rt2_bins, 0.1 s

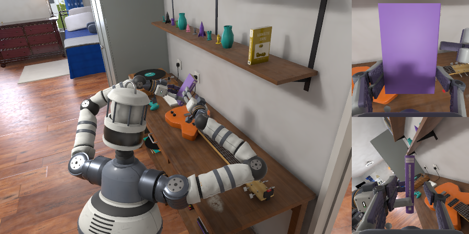R 488 -113 401, 85 52 8, 47 -67 -58, 55. L 540 -36 365, 51 -73 -45, -82 -57 0, 95. Camera -562 -521 929, 78 37 -50, 39 -92 -7

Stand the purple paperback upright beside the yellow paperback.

0 136 134 129 128 128 126 137 128 128 128 128 128 128 73
